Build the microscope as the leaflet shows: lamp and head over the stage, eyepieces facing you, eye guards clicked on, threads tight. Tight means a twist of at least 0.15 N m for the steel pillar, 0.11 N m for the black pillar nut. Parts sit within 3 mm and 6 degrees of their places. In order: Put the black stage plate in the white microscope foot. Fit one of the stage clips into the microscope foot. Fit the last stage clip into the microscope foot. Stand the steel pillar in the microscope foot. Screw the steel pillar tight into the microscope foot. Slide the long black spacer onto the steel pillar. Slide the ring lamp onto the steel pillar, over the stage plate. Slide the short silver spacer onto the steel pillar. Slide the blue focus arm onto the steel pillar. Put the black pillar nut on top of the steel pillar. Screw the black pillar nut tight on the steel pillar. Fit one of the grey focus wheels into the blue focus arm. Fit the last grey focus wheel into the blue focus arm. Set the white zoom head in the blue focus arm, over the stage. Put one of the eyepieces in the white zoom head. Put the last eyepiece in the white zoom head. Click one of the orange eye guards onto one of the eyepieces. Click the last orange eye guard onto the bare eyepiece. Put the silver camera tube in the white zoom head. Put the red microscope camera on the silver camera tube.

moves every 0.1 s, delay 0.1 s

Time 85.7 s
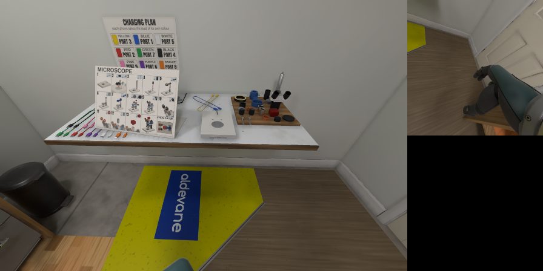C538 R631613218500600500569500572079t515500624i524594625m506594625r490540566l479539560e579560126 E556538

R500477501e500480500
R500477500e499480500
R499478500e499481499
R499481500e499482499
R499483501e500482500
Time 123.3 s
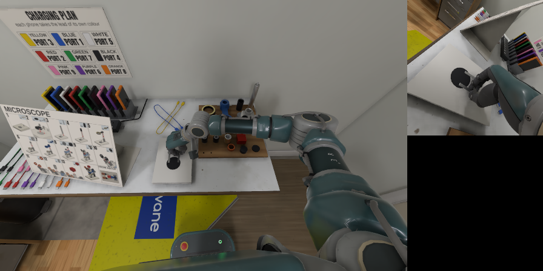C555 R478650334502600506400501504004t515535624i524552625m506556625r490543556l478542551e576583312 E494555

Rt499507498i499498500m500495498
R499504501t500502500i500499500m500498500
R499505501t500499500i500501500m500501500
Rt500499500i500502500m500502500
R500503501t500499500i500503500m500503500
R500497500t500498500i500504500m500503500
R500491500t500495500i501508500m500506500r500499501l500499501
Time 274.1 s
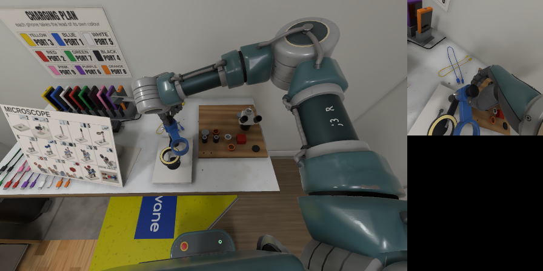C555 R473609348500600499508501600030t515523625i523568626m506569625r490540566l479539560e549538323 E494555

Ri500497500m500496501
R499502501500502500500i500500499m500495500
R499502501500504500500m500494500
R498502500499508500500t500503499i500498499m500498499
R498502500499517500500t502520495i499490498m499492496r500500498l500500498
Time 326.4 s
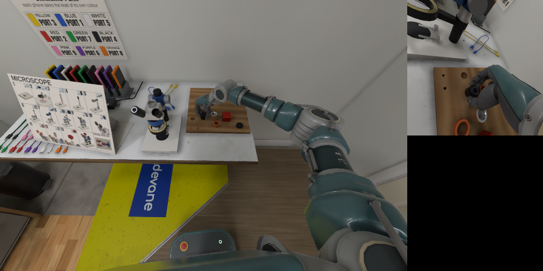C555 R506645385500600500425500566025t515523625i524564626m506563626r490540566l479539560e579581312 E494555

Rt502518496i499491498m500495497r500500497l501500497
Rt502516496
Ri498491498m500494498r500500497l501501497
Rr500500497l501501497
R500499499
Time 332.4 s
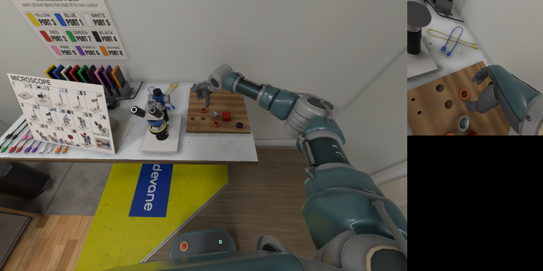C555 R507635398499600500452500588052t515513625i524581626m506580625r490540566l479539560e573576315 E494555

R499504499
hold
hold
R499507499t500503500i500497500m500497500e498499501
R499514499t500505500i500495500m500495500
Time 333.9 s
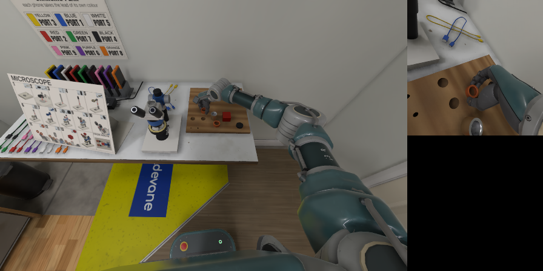C555 R507648398499600500452500588029t515522625i524566626m506566626r490540566l479539560e570581315 E494555

Rt505544481i497478492m499483491
Rt506545478i497475490m499480490r500500497l501500497
Rr500500497
Rt505537484i496478492m500484493r500500497l501501498
R499498499t505531488i493481493m500487494r500500497l500500498
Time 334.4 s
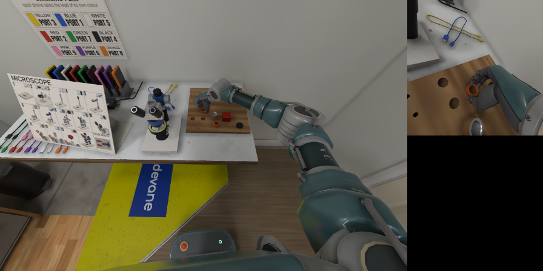C555 R507648398499600500452500588023t513527624i528565625m505565624r490540562l479539556e570581315 E494555

R499490498t507531488r500500497l500500498
R499479498i495480493l500500498
R498464497m501487495r500501497l500501498
R495450495501500500500e512474504
R491442489502500500500t504533486i496477492m501486494l500501498
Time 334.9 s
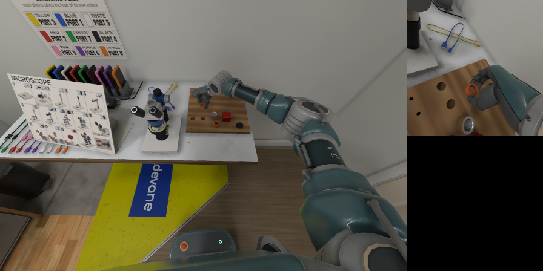C555 R506636397499600500452499588024t515527624i525567626m505565624r491541558l479540553e572578315 E494555

R487441484503500499500t504533487r499501499
R482443478504500499500t505537484i495475491m500484493l500501499
R478445474505500500500t505541481i495473490m500482492r499502499
R474450469506500500500t506542480i495472489m500481491
R471454465507500500500t506542479e498480503
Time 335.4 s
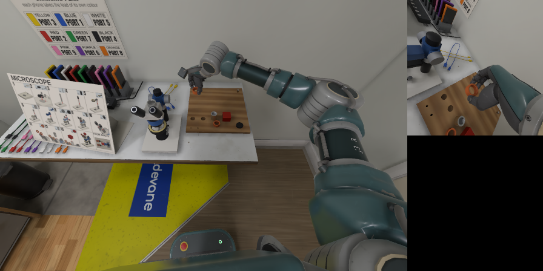C555 R497605387500600508452492587024t515527624i525567626m505565625r490542556l478542551e578564316 E494555

R467459462508500500500e495479504
R464464459509500500500e488482506
R462470456510500500500t502542479i500471488
R460474454510500500500
R458480453510500500500
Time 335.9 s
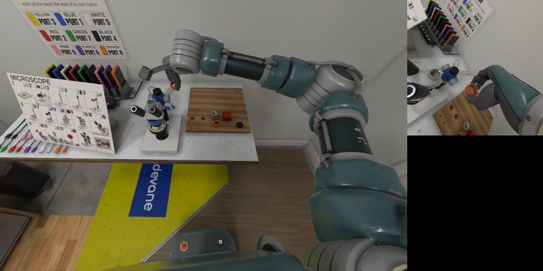C555 R477583364499596527452476585022t515528624i528566626m505563624r490543556l478542551e571553320 E494555

R457486452511500500500
R456492452512500500500
R455499454512500500500e447492506
R460508463511500500500t512539481i489473488
R467516474510500500500
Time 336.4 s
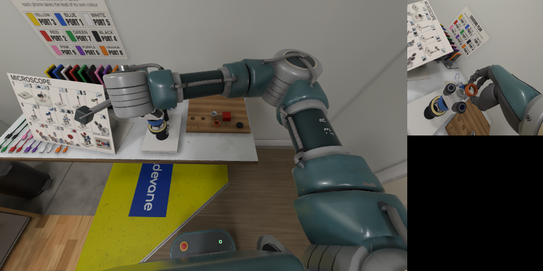C555 R454580341499588547453458577020t509529623i529565626m505563624r490543556l478542551e546551324 E494555

R480519488506500500500t513537483m501484492
R491516498t509531488i496474491m502488495l500500499
R498510501t504530489i498475491m501492496
R500504500t500530489i497474491m500494497
Rt499531488
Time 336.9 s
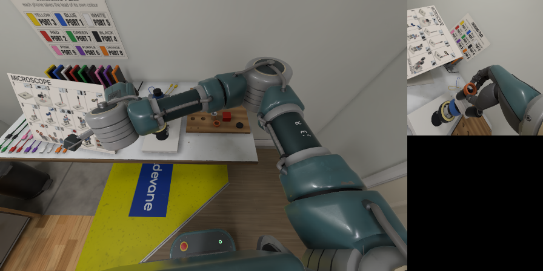C555 R448586339499585552453454575022t519527624i526568626m506561624r490543556l478542550e539555323 E494555

hold
hold
R500501499501500500500
R501502501
R503505503501499502500
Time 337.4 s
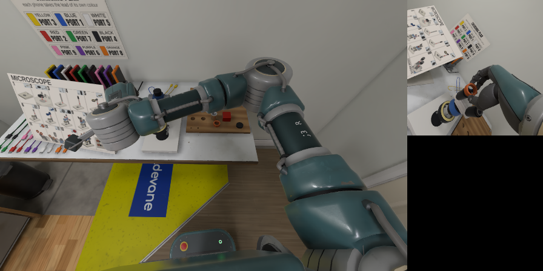C555 R449586339499585553453453575022t515528624i526568626m505562624r490543556l478542550e539555323 E494555

R504507505501499503500
R502507503t505530489i495474490m501491496l501500501
R500506502
R500505502
R500504502
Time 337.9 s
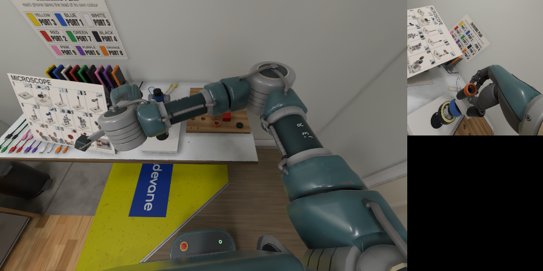C555 R450589342496585553453451574022t515527624i527567626m506562624r490543556l478542551e542557323 E494555

R500503500m500492497
hold
Rt505535486i493472489m500490496
Rt506538483i493470487m499488495
R500503501t506542479i493468485m499486493
R500506502i495468486m500487494e501500500
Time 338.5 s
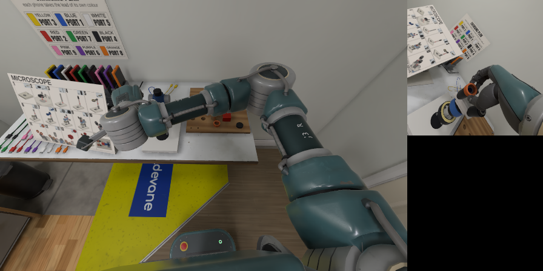C555 R450590342496585553453451574022t517527624i523568626m505561624r490543556l478542551e543558323 E494555

R500509504e501500500
R500511505t502541480
R500512505
hold
R501509502t501542479i497472490m499485493
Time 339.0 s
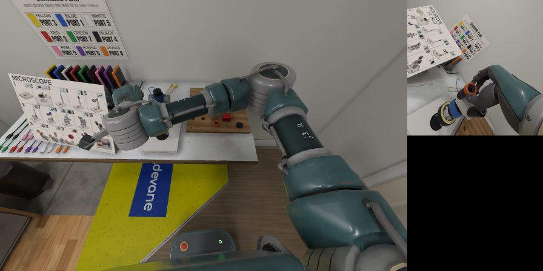C555 R449590343495584554454450573022t520528624i523568626m506561623r490543556l478542551e542558324 E494555

R501505500
R500501498
R500497496t502540480i497470488
R500495496
R500496496t501534485i499473491m502489494
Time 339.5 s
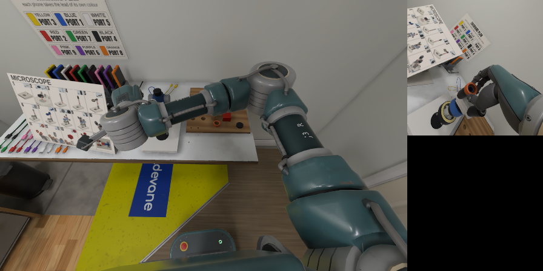C555 R450589342496585553453451574021t519529624i520570626m503560623r490543556l478542551e542557323 E494555

Rt500529489i501476493m503492496
Ri499476492
hold
hold
R499503500t501523492i497483495m500493496
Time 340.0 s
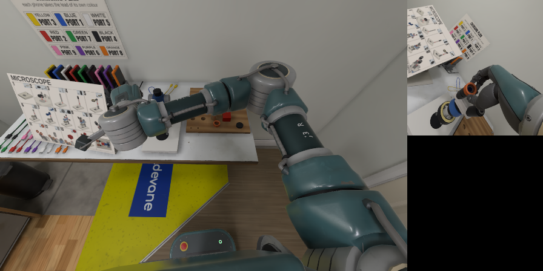C555 R450589341496585553453451574022t518528624i525569626m506561624r490543556l478542551e542557323 E494555

R500506502t500508498i499494499m500497499
Rt500499500i500501500m500501500
R500503500t500499500i500501500m500501500
Rt500499500i500501500m500502500
R500500498t500498500i500502500m500502500
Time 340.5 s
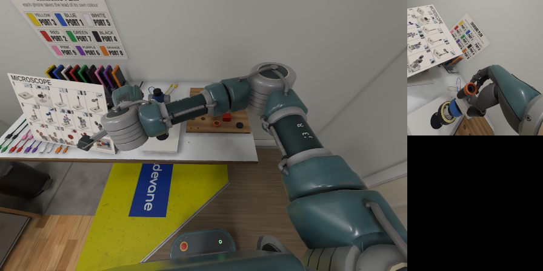C555 R450590342496585553453451574026t518526624i526572627m506563624r490543556l478542551e543558323 E494555

R500491492t499495500i499504500m500506501r500499501l500499501
R503481488500499499500t498490500i498508499m501514501r500500503e502486501
R515480494497494496500t498489500i498508499m500515501r500499504l501498505e520482501
R530486505494488492500t498492500i499505499r501497505l501499504
R545495517491482489500m500504500r500498506
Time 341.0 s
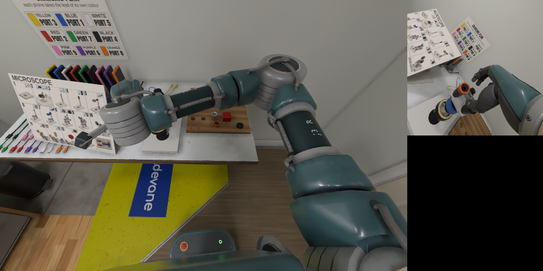C555 R454584340496586550447456572049t516515624i524580626m506578625r490542560l478540554e546553324 E494555

R555503524489477488500t499499500r500499505l500500502
R558510528488475488500
R557514529488475489500r500500502l500500502
R552518528489476492500
R549521528489477494500i500499500l500500502
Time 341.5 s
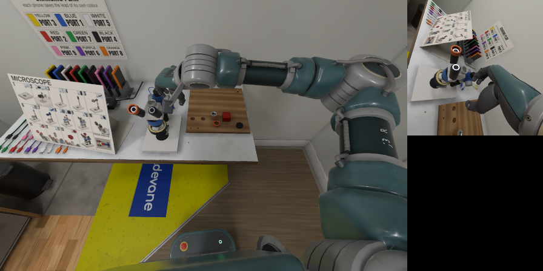C555 R483588353499595531414483548052t515513624i524581626m506580625r490540566l478540558e583549315 E494555

R546524527490478494500
R544528526490478495500
R543535525490478496500
R542542524491479496500l501499501e496517502
R537548521492480497500e488518507
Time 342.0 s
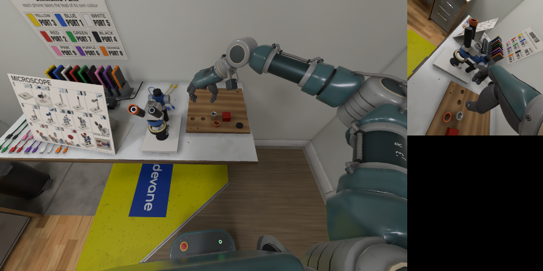C555 R511606368499600510400498508052t515513624i524580626m506580625r490540566l478539559e594558308 E494555

R531553518493482498500e482524509
R523555514494486499500e479527509
R515550509496491499500e480524507
R508541504498495499500e484519505
R503528501
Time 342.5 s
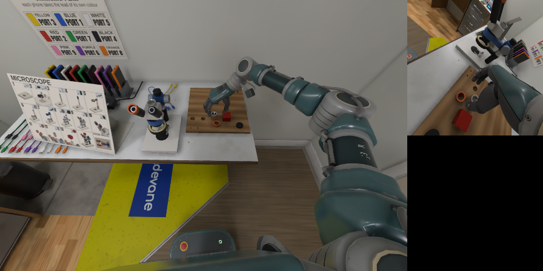C555 R522633374499600499401499485052t515513624i524580626m506580625r490540566l479539560e584570312 E494555

R500516500
R499507499
hold
hold
R500500499
R500504499t500505500i500495500m500495500
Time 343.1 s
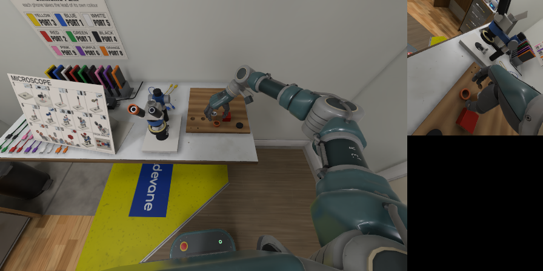C555 R522637374499600499401499485052t515513624i524580626m506580625r490540566l479539560e583572312 E494555

R499510499
R499517499t500505500i500495500m500495500
R499520500t500504500i500494500m500495500
R499520500t500504500i500494500m500496500
R499517499t500504500i500494500m500496500
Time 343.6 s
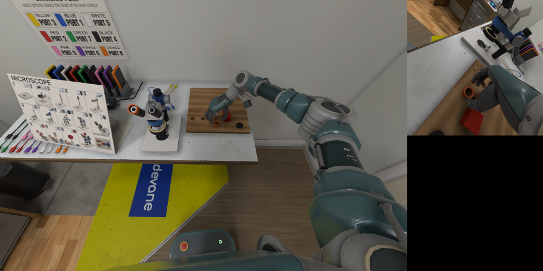C555 R522644374499600499401499485038t515519624i524572626m506573625r490540566l479539560e581577312 E494555

R500510499t500504500i500494500m500496500
R500505499t500504500i500494500m500496500
Rt500501500i500499500m500496500
R499501499500499499500t500499500m500496500
Rm500496500
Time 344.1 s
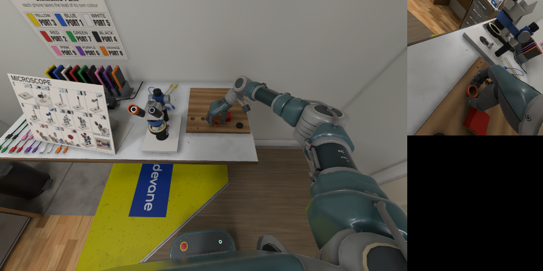C555 R523648374499600499401499485030t515522624i524567626m506567625r490540566l479539560e580578312 E494555

Rt500507499i499495499m500498499
Rt501522495i498489497m500494497r500500498l500501498
Rt502528492i498486496m500491496r500500497l501500497
Rm500490496r500500497l501500497
Rt503526492i498485496m499488496r500500497l501500497
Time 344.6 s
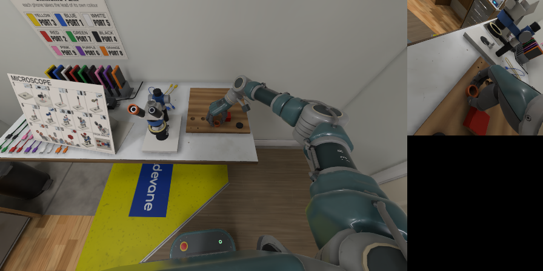C555 R523648374500600499401500484026t514524624i524566626m506565625r490540564l479539558e579578312 E494555

Ri498484495r500500497
R499495498t504527491m499488495r500500497l500500498
R497486497501501500500t504529491r500500497l500500498
R491474493502505500500t504529490i498484495m500488495l500500498e518482496
R483463485504510500500t503530489i497483494r500501497l500501498
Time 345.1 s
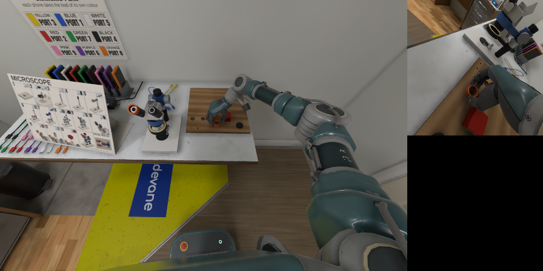C555 R522644374500600500401500486025t515525624i524565626m505564625r490540560l479539554e583574311 E494555

R476456478506515501500l500501498
R471453473508519502500t503531489i497482494m500487495
R468454471508520502500r500501499l500501499
R466456471508519503500t504535487i497480493m500485494
R466459471508519504500m499485493r499501499l500501499
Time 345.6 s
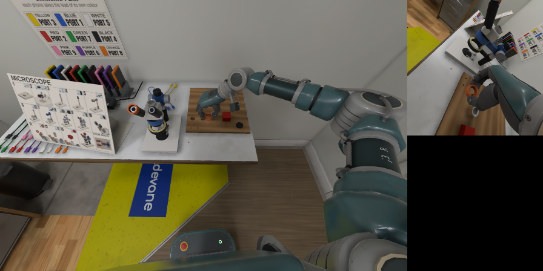C555 R508620362500599514401498517025t515525624i524565626m506564625r490541557l478541551e596559306 E494555

R465459470508521504500r499501499
R464459470508522505500r500502499
R462459471509523507500
R461459471510524508500e469503520
R458460471511525509500
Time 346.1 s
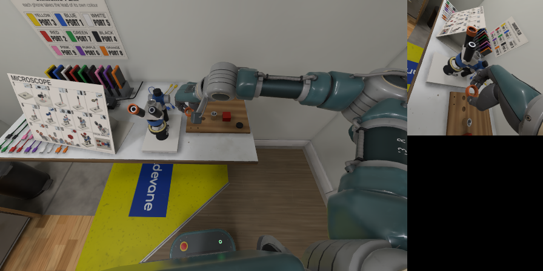C555 R491599349500596528414486549025t515525624i524566626m505564625r490543556l478542551e593552309 E494555

R457464472511526510500
R456469475511526511500e427489526
R460480480510525511500e425487519
R469497491509520509500e437496510
R479510501507514507500
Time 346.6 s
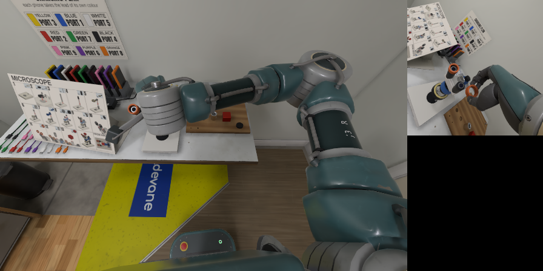C555 R467581336499588548453457577025t515525624i524566626m505564625r490543556l478542551e555550323 E494555

R490515506504508504500
R497514506
R499508503
hold
R500501499
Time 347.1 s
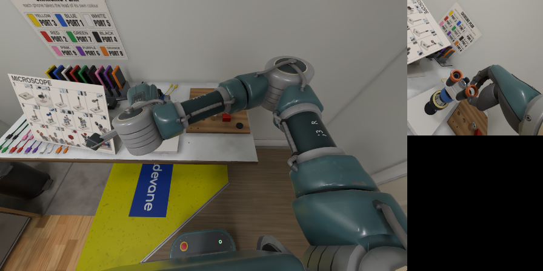C555 R463586339500585552463452579025t515525624i524566626m505564625r490543556l478542551e550554323 E494555

hold
hold
R500506502
R500510505499501500500
R499510505
R499508503
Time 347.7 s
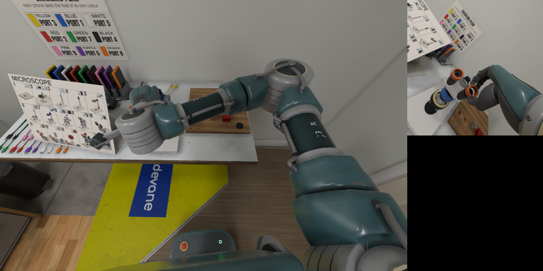C555 R463589340501586551463452580025t515525624i524566626m505564625r490543556l478542551e550556323 E494555

hold
R500502500
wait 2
R500504502
R500507504
R500510505m501486494
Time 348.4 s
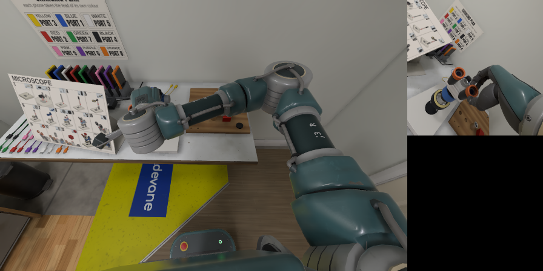C555 R463590341500586551463452580025t515525624i524565626m505564624r490543556l478542551e551557324 E494555

R500512506
Re501500500
R500511505499500499500
R500507502
R500503500
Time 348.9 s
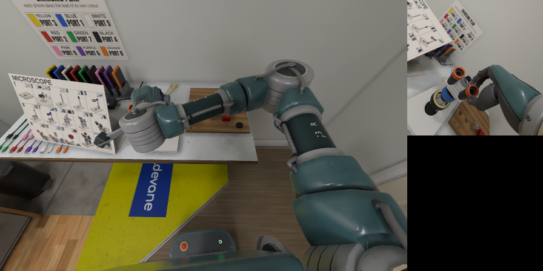C555 R463590342500585552463452580025t515525624i524565626m507564624r490543556l478542551e551556324 E494555

R499499498
R499496496
R499496496
hold
hold
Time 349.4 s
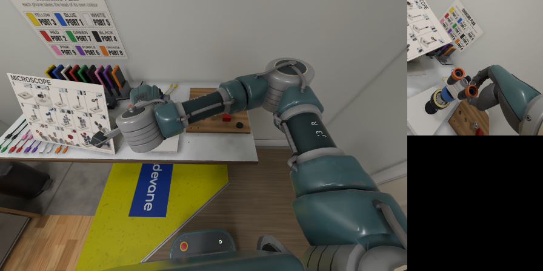C555 R463589341501586551463453580025t515525624i524565626m507564624r490543556l478542551e551555323 E494555

hold
hold
R500503500t502519495i499490497m499492497
R500506502t499500500i500499500m500499500
Rt500499500i500501500m500501500
Rt500499500i499502500m500502500
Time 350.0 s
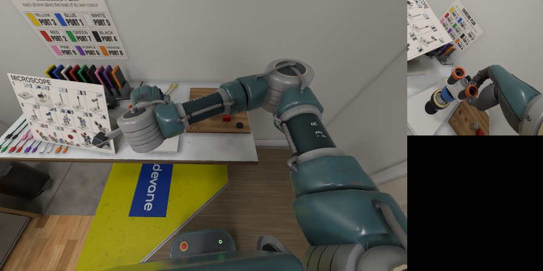C555 R463590341501586551463453580029t515522625i524567626m507566625r490543556l478542551e551556323 E494555

Rt500499500i499502500m500502500
R500500498t500498500i500503500m500503500
R500491493t500494499i500508499m500509500r500498504l500499503
R501482489t500492499i500510499m500511500
R511485496497499500500t500494500i500508500r500498507l501498506e513490500
R523495509493498499500t500498500l500499504e532494497
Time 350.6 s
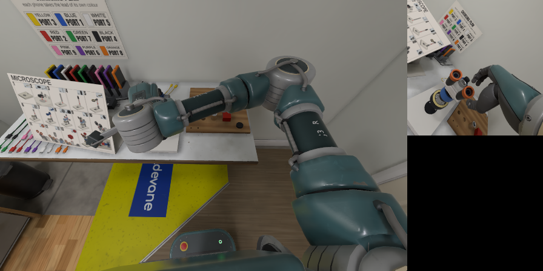C555 R465585339500587550462454581048t515515624i524578625m507577625r490541560l478540554e553553323 E494555

R535507524490498499500r500500504l500500503e551500493
R542518533489498499500r500500502l500500502e558505488
R545524538488498499500r500500502
R545527539488497499500
R543530539489497500500l501500501
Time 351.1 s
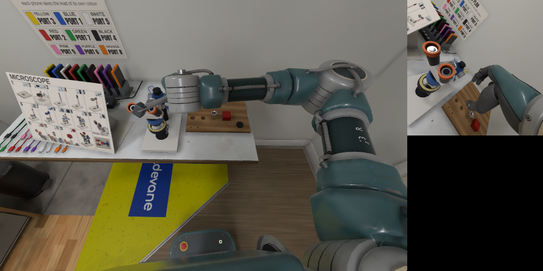C555 R487593356501595531458473587049t514515624i524579626m507578625r490540565l478539558e580555316 E494555

R542533538489498500500e534508482
R541534538489498500500e525505485
R540536537489497500500l500500501e519504488
R538540535489497500500
R535540533491498500500
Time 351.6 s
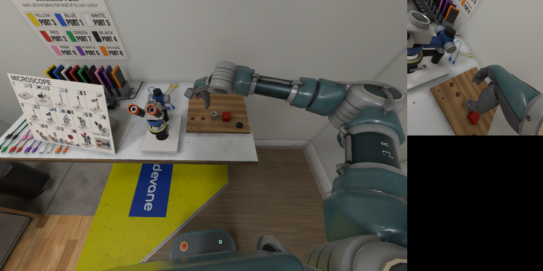C555 R509613376500600509454492588049t514515624i524579626m507578625r490540566l479539560e593560309 E494555

R528540527493498500500
R520537519494499500500
R511529511496499500500
R505520504
R501510500
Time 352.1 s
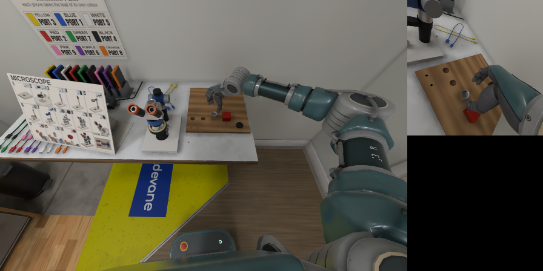C555 R520631385499600499451500587049t514515624i524579626m507578625r490540566l479539560e591567309 E494555

hold
hold
R499501499
R499502499t501503501i500497500m499498501
R499508499t501505501i500495500m499496501
R498514499t500505500i500494500m500495500
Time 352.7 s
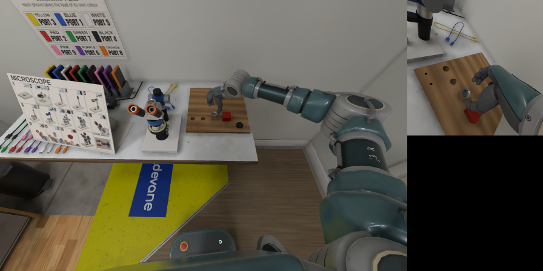C555 R520632385499600500452500587046t515516625i524577626m506577625r490540566l479539560e591568309 E494555

R499519499500500499500t500505500i500494500m500494500
R499521499t500505500i500494500m500494500e496505501
R499519499t500504500i500494500m500495500
R499514499t500505500i500494500m500494500
Rt500505500i500494500m500494500
